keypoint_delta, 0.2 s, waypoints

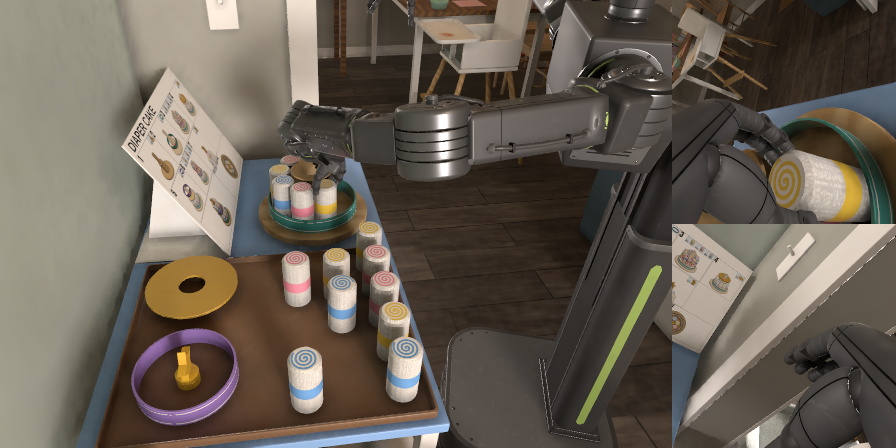R 126 273 1194, -25 97 6, -94 -26 22, 81, tips 13 -10 103, 18 89 104, 3 89 105, -11 90 102, -24 88 86. L -24 531 869, -18 97 13, -61 -1 -79, 42, tips 11 -12 104, 20 -66 105, 6 -66 105, -9 -36 47, -18 -35 43. Base. Camera 1447, 0 59 81, 100 0 0

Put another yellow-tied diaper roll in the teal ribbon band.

R500500500 L499505499508500512490500488t501487498i499506500m500506499r500501501l500500500 B500500500
